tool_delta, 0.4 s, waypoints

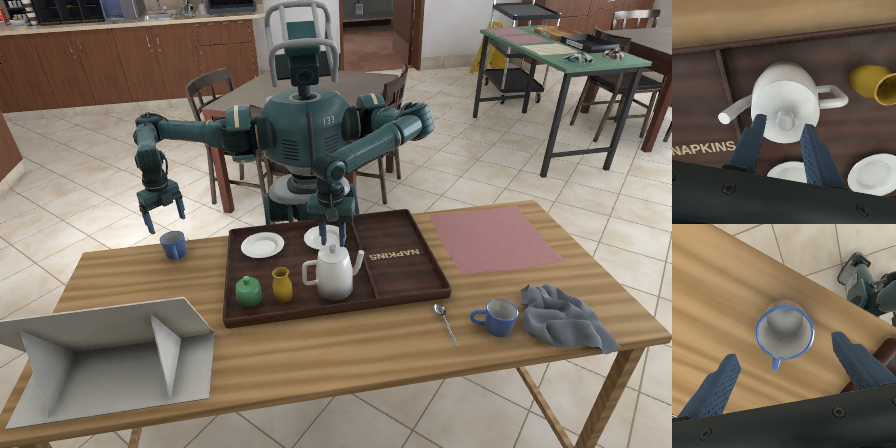R -542 742 1142, 0 100 -1, 66 1 75, 94. L -33 686 945, 0 100 0, -98 0 18, 36. Base. Camera 863, -2 56 83, 100 4 0

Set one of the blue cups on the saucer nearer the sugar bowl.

L497489477500499499509 B500500500
